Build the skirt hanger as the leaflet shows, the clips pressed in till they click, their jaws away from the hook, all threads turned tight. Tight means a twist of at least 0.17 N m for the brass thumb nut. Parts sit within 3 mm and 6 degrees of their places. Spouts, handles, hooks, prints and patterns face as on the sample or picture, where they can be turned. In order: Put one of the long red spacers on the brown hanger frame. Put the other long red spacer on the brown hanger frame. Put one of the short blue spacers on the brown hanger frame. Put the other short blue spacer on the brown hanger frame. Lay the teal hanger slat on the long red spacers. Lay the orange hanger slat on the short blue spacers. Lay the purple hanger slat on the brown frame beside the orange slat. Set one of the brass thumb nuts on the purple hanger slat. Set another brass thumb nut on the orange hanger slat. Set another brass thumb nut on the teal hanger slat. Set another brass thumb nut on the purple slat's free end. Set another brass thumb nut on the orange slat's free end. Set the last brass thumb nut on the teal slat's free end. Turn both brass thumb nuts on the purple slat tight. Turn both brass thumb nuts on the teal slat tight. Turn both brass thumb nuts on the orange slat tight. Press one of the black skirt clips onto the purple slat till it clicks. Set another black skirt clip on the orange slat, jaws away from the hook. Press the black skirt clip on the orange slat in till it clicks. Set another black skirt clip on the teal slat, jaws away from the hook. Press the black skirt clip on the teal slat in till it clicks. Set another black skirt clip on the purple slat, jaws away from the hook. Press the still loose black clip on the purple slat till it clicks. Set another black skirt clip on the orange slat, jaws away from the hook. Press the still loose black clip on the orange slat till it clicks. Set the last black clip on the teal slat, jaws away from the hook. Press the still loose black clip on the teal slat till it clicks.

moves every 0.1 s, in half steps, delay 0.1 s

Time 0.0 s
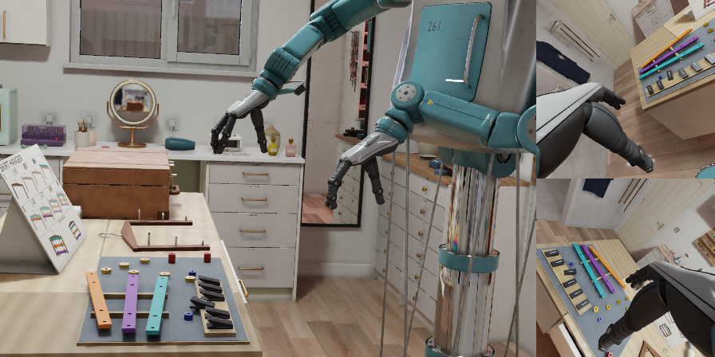C509 R487549677500600500412500453096t515488623i521606624m504606625e541469746 L547563607500600500588500547096t515512623i521394624m504394625e625522571

hold
R501498497 L500498496
R502498495 L503494486
R504494488500502500500 L505486468
R507490480500504500500 L509480450
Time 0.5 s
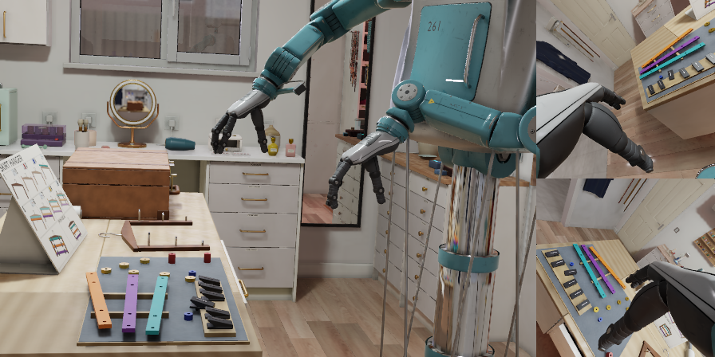C509 R488548676500600500412500453096t515488623i521606624m504606625e541469746 L547563606500600500588500547096t515512623i521394624m504394625e625522570

R510484471500506500500 L514472430
R512482463500506500500 L518464412
R515478454500508500500 L520460401e529482423
R518474446500510500500 L521458396e529476419
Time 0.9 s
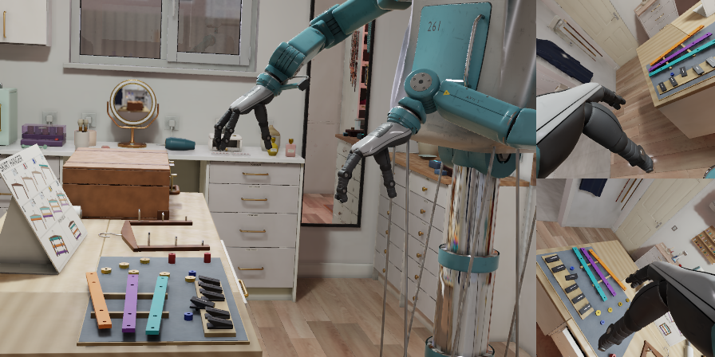C509 R490545670500600500410500456096t515488623i521606624m504606625e541473744 L550556589500600501588500547096t515512623i521394624m504394625e630521560

R522472440500510500500 L520456394e530470420
R524470438500510500500 L520456394e533466423
R523470436500512500500 L519458397e534460425
R523470436500512500500 L519458397e536454426
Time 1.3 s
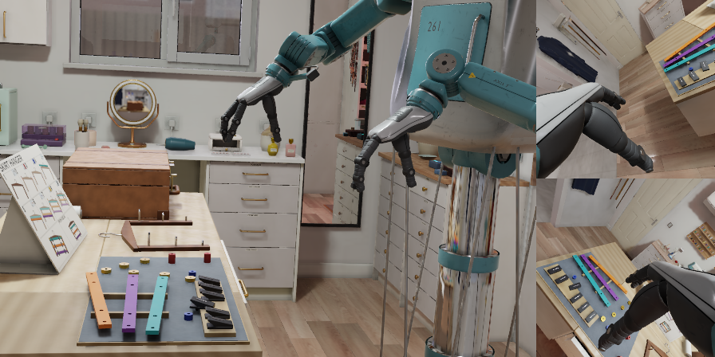C509 R494540659500600500407500463096t515488623i521606624m504606625e540484738 L554548570500600501588500547096t515512623i521394624m504394625e637515543

R521470437500512500500 L520458394e537446428
R522470438500510500500 L520456394
R520472445500510500500 L521456396
R517476453500508500500 L520458399
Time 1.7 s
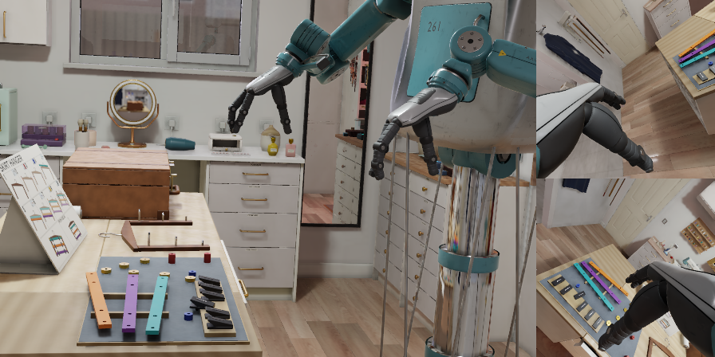C509 R498534646500600500404500471096t515488623i521606624m504606625e537496725 L558539549500600500588500547096t515512623i521394624m504394625e645504528

R513482461500506500500 L518462410
R511486468500506500500 L514468424
R509490478 L511478443
R504494488500502500500 L507486463
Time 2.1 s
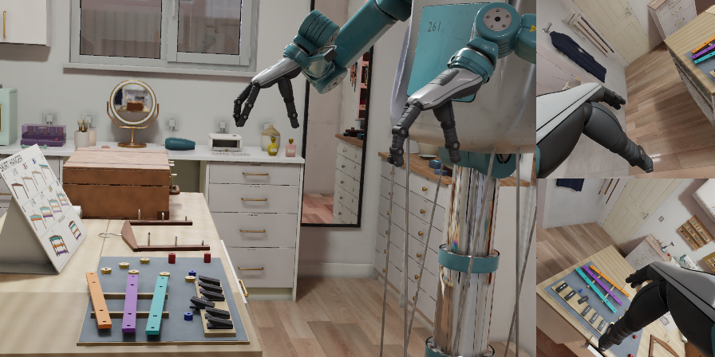C509 R502529636500600500403500476096t515488623i521606624m504606625e535501714 L562530528500600500588500547096t515512623i521394624m504394625e653491518

R502498495 L504492482
hold
hold
hold
R499502498 L500504500
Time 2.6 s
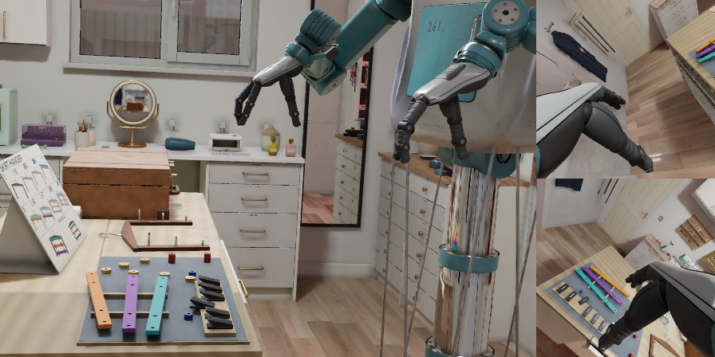C509 R502528635500600500403500477096t515488623i521606624m504606625e534502711 L563528524500600500588500547096t515512623i521394624m504394625e655487516

R499508498e503512497 L500510500e498510501
R500518500e508526493 L500518500e499520503
R501528502e511540494 L500526500e499532503
R500534500e510546492 L500534500e499540503
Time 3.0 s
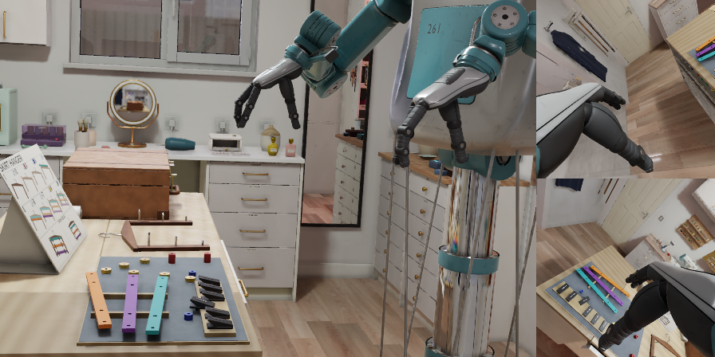C509 R502530635500600500403500477096t515488623i521606624m504606625e535505711 L563530524500600500588500547096t515512623i521394624m504394625e655489516

R500542500e510552492 L500544500e499548503
R500550500e511556494 L500550500e500552504
R500556500e513558495 L500556500e500554506
R500554500e513556495 L500554500e500552504
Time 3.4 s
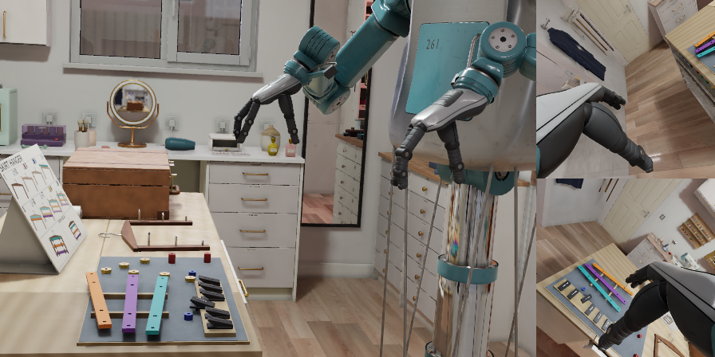C509 R502538635500600500403500477096t515488623i521606624m504606625e538516710 L563538524500600500588500547096t515512623i521394624m504394625e655499517

R500550500e509552495 L500550500e500550504
R500546500e507550495 L500546500e499548503
R500542500e504550494 L500540500e498546501
R500544500e505550496 L500544500e498546501
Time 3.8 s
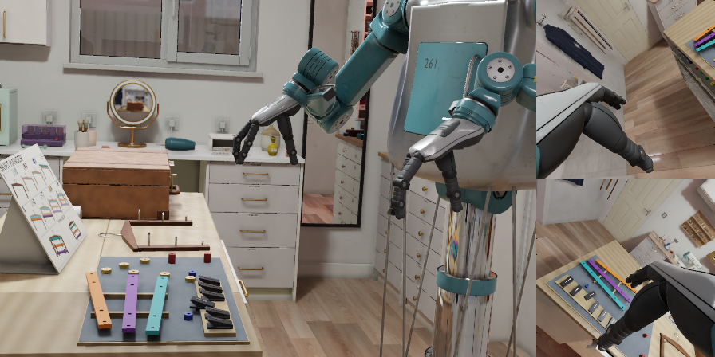C509 R502550635500600500403500477096t515488623i521606624m504606625e540527709 L563550524500600500588500547096t515512623i521394624m504394625e655509518

R500544500e504550494 L500544500e498546501
R500544500e505550496 L500546500e498548501
R500546500e505550496 L500546500e498548501
R500544500e504550494 L500544500e498546501
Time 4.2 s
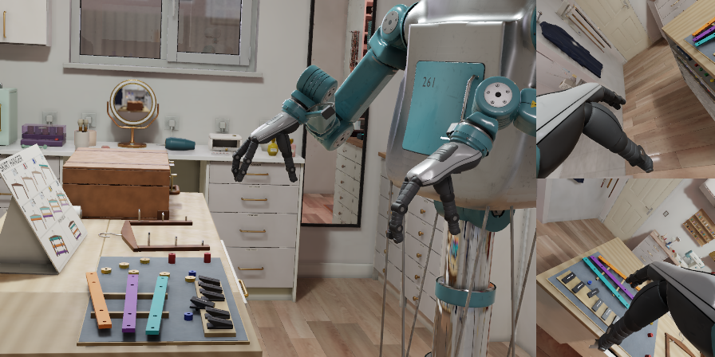C509 R502558635500600500403500477096t515488623i521606624m504606625e541537708 L563558524500600500588500547096t515512623i521394624m504394625e655519518

R500546500e504550494 L500544500e498546501
R500546500e505550496 L502546499e498548501
R500548500e505552496 L502548499e498548501
R500546500e504552494 L500548500e498548501
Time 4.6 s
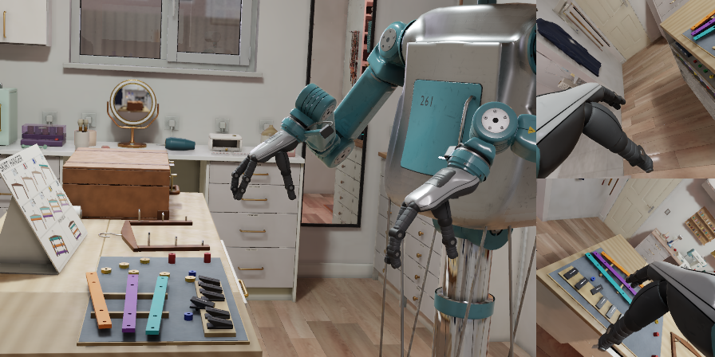C509 R502569635500600500403500477096t515488623i521606624m504606625e542548707 L563569524500600500588500547096t515512623i521394624m504394625e655529518

R500546500e504552494 L500546500e498548501
R500544500e504550494 L500544500e498548501
R500544500e504550494 L500542500e497546499
R500546500e504550494 L500544500e497546499
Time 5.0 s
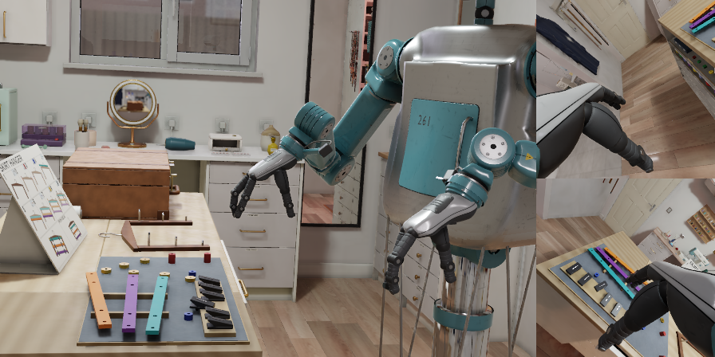C509 R502578635500600500403500477096t515488623i521606624m504606625e543559707 L563579524500600500588500547096t515512623i521394624m504394625e656539518

R500546500e504552494 L500546500e497546499
R500546500e506552493 L500548500e498548501
R500546500e506552493 L500546500e498548501
R500544500e506552493 L500544500e498548501
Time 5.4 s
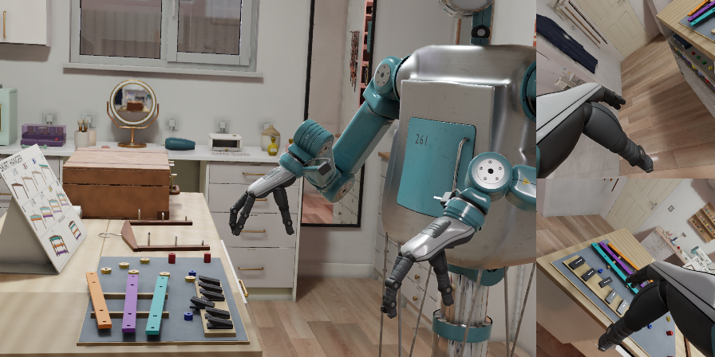C509 R502588635500600500403500477096t515488623i521606624m504606625e544570706 L563588524500600500588500547096t515512623i521394624m504394625e655549518

R500542500e505552492 L500542500e497546499
R500538500e505552490 L500538500e497544497
R500530500e501548487 L500530500e497540497
R500520500e504536488 L500520500e497530499
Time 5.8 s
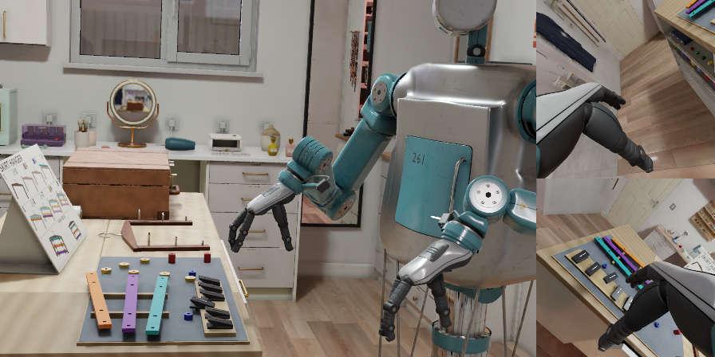C509 R502597635500600500403500477096t515488623i521606624m504606625e545581704 L563597524500600500588500547096t515512623i521394624m504394625e655558518

R500510500e507520491 L502510499e498516501
Re509508495
hold
hold
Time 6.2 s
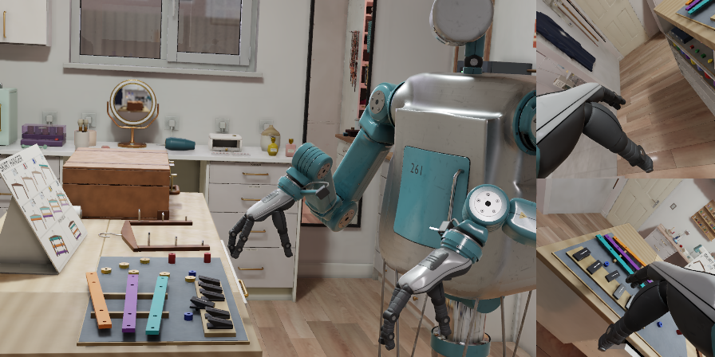C509 R502599635500600500403500477096t515488623i521606624m504606625e546586702 L563599524500600500588500547096t515512623i521394624m504394625e655562518

hold
B500498500
B501491499
B502481498
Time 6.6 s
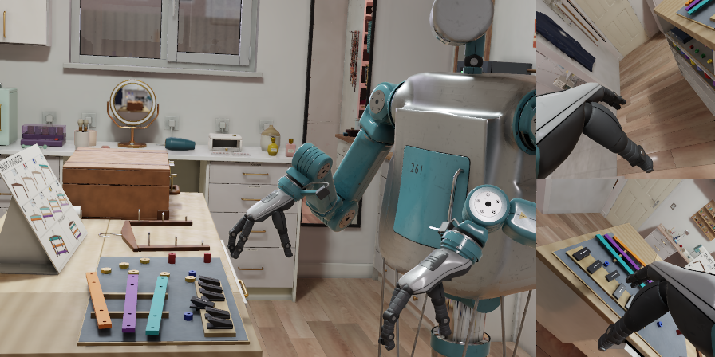C509 R502599635500600500403500477096t515488623i521606624m504606625e546586702 L563600525500600500588500547096t515512623i521394624m504394625e655562518

B502469496
B503459495
B504451494
B504444494
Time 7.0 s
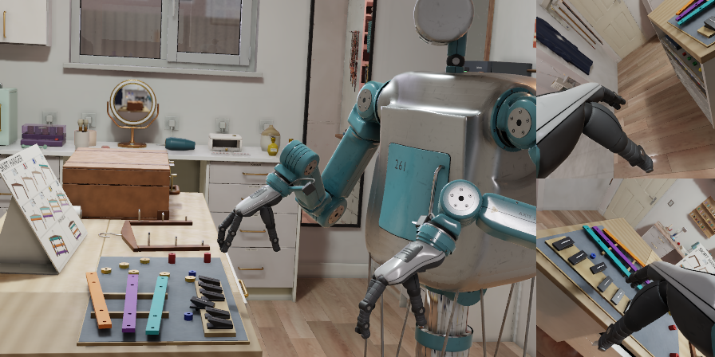C509 R496599647500600500403500478096t515488623i521606624m504606625e540586713 L555600535500600500589500546096t515512623i521394624m504394625e647562528

B504439493
L499500503 B505435492
B505434492
B505434492
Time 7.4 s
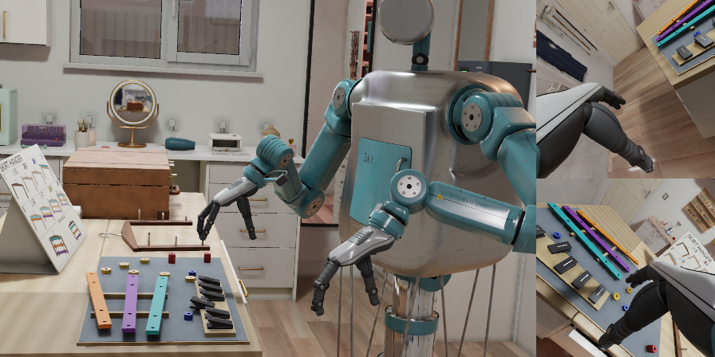C509 R482599671500600500402500480096t515488623i521606624m504606625e528586737 L539600559500600500590500544096t515512623i521394624m504394625e631562549

B505437493
B504441493
B504446494
B503453494
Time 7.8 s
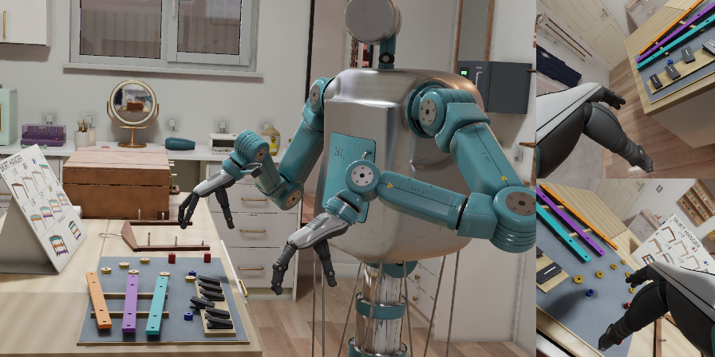C509 R466600701500600500402500482096t515488623i521606624m504606625e516586763 L521600587500600500591500542096t515512623i521394624m504394625e614562573

B503462495
B502472497
B501483498
hold
